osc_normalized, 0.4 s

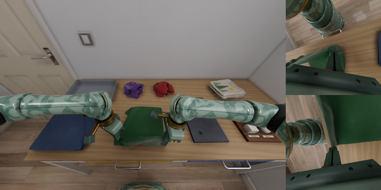R 321 -106 129, -13 15 -98, 99 1 -13, 2. L 321 119 144, -14 -15 -98, 53 83 -20, 2. Base. Head 0 46. Camera 146 0 598, 70 0 -72, 0 -100 0

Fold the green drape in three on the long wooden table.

[0.204, 0.001, -0.046, -0.001, 0.076, 0.001, 1.00, 0.229, -0.004, -0.054, 0.002, 0.077, 0.000, 0.99, 0.000, 0.000, 0.000, 0.000, 0.000]
